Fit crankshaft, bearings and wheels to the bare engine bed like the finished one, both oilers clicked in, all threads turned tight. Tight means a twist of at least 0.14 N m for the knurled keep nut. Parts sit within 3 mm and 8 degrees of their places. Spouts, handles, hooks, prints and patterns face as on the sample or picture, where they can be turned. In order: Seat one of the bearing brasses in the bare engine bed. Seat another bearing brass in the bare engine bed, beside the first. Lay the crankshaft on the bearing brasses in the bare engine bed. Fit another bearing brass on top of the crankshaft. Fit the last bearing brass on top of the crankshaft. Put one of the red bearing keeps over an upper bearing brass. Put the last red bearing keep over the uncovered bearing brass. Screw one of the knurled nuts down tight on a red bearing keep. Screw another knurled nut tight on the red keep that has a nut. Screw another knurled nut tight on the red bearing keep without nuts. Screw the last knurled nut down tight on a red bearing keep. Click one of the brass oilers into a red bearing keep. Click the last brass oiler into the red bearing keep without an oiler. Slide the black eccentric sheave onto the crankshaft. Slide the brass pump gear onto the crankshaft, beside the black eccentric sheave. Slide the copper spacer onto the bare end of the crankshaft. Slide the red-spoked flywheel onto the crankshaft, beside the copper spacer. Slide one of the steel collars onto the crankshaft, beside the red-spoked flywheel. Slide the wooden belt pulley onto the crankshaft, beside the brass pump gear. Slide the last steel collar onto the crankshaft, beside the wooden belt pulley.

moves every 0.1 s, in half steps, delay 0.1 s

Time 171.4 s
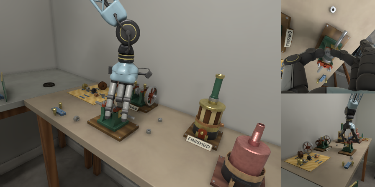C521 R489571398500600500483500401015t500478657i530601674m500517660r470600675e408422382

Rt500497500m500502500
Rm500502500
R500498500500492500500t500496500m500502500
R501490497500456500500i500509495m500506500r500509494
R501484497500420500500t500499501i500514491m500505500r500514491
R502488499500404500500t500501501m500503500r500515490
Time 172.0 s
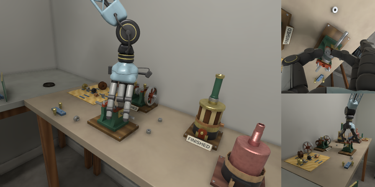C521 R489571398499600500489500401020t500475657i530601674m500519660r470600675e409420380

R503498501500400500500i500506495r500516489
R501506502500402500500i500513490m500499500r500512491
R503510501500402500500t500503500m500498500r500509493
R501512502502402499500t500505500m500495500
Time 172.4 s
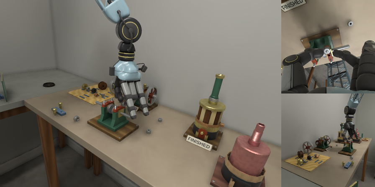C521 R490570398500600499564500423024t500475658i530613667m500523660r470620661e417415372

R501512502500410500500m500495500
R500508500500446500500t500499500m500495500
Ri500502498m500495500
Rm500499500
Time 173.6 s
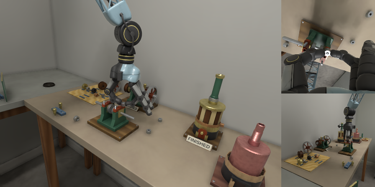C521 R490572399500600500597500475012t500479656i530609670m500515659r470612667e424413367

R502502499500504500500
R501502497500518500500i500504498r500495503
R501502497500534500500r500494503
R501502497500540500500
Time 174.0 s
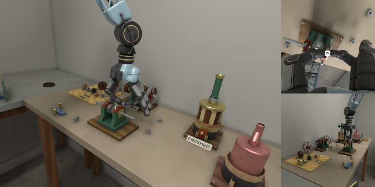C521 R490572399500600500595500470012t500479657i530604673m500515660r470605671e423413367

R501502497500542500500i500501499m500472481r500496502
R501502497500542500500i500499501r500496502
R501502497500540500500i500497501r500496502
R501504497500530500500
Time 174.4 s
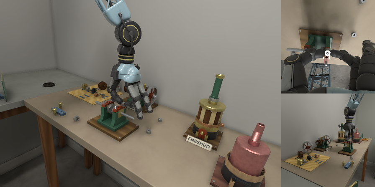C521 R490572399500600500583500444013t500479657i530607671m500515660r470599675e420414370

R501504497500520500500
R502502499500516500500i500495503r500498500
R502502499500516500500i500493503
R502504499500516500500
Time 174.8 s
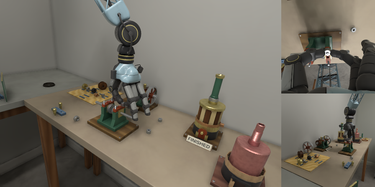C521 R489572398500600500573500432012t500480657i530603672m500515660r470596676e419415371

R502504499500516500500
R502502499500516500500i500497501e491508512
R502502499500516500500
R502504499500516500500
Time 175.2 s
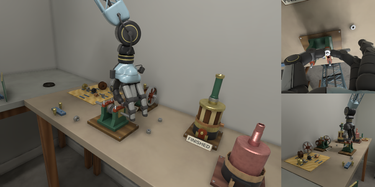C521 R489572398500600500567500426012t500479657i530597675m500515660r470594676e418416373

R502504499498516501500
R502504499498516501500
R502504499500516500500
hold
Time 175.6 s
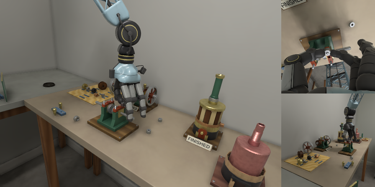C521 R489572398500600500559500419012t500480657i530595676m500515660r470594676e416417374

R502504499500506500500
hold
hold
R500500500500500500500
hold
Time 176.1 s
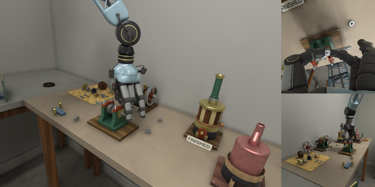C521 R489572398500600500556500417012t500480657i530595676m500515660r470594676e416417374

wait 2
Rt500514492m500477485
Rt500506497m500490495
Rt500499500m500499500
Rm500501500
Rt500499500
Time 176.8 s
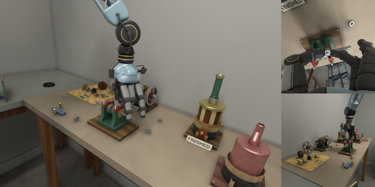C521 R489572398500600500557500418013t500479657i530595676m500516660r470594676e416416374

Rt500499500
Rt500498500i500502499m500502500r500502499
Rt500497500
Rm500502499
hold
R500498500i500512494m500502500r500512494
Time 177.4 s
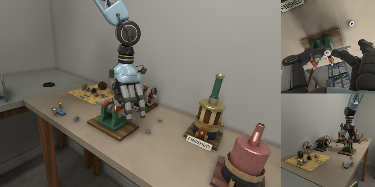C521 R489572398500600500556500417020t500476657i530596675m500519660r470596675e416417374

R502482499500502500500t500499501i500516491m500503501r500520489
R504464500500500500500t500500501i500516490
R528460510500472500500t500498501i500515490m500504500r500514490
R556472524500440500500i500511492r500511492
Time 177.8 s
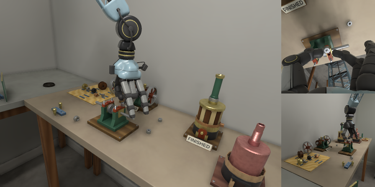C521 R490567398500600500558500418023t500475657i530612666m500522660r470614665e414415372

R571496530498420501500i500509493m500503500r500508493
R571514530498412501500r500505496
R566524530500408500500i500503497
R564528527502406499500
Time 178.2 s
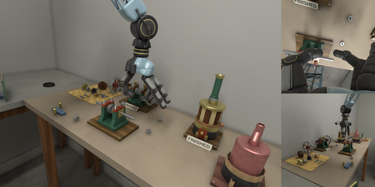C521 R505567405500600499594500466028t500473658i530623658m500525660r470624657e426417371

R562530526503406501500i500501499
R559532525503406501500
R560538527502406499500
R560542527502406499500
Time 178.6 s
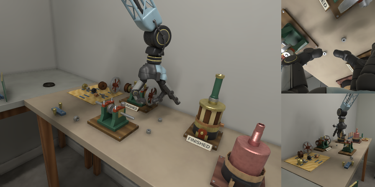C521 R518574410499600499593501536028t500473658i530625657m500525660r470624657e443424370

R559546525502412499500
R555550522502420499500e567550498
R542548518502436499500e551544502
R525540512502458499500
